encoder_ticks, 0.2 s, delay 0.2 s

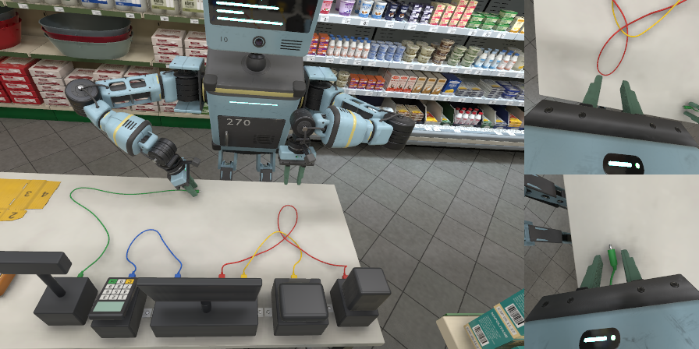R joints 119 70 -121 137 88 -51 -36, 309 -210 878, -6 41 -91, 99 14 0, 34. L joints 119 41 -85 131 89 -94 92, 385 140 1021, 18 0 -98, 3 -100 0, 34. Torso joints 438. Base. Camera 1048 -44 1665, -73 9 -68, 3 100 9
3407,2843,673,3608,3044,1469,1639,34,3399,2511,1081,3542,3058,979,3094,34,438,0,0,2048

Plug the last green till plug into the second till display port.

3400,2839,671,3606,3035,1475,1643,0,3399,2511,1081,3542,3058,979,3094,34,438,0,0,2048
